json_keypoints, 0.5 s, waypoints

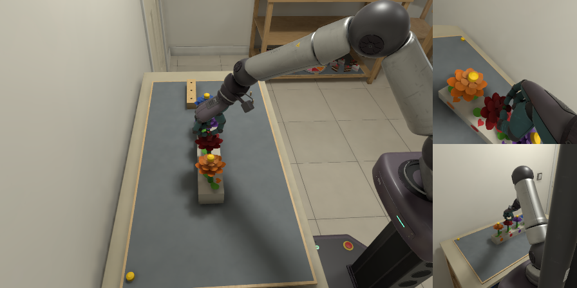R 603 -255 166, 0 0 -100, 98 19 0, 5, tips 18 32 107, 18 60 108, 7 44 66, -10 42 59, -22 40 53. Base. Camera 630 415 819, -5 -69 -72, -100 6 2
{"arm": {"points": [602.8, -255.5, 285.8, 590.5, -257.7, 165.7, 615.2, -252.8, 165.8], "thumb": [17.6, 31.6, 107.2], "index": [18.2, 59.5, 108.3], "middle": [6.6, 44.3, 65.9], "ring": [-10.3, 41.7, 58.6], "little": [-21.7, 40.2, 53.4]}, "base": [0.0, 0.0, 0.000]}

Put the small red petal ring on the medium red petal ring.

{"arm": {"points": [602.7, -255.6, 282.4, 592.9, -257.4, 162.4, 612.6, -253.6, 162.4], "thumb": [16.6, 35.6, 104.2], "index": [18.7, 55.8, 106.5], "middle": [6.5, 44.3, 66.7], "ring": [-10.0, 41.5, 58.8], "little": [-21.3, 40.2, 53.8]}, "base": [0.1, -0.4, 0.000]}
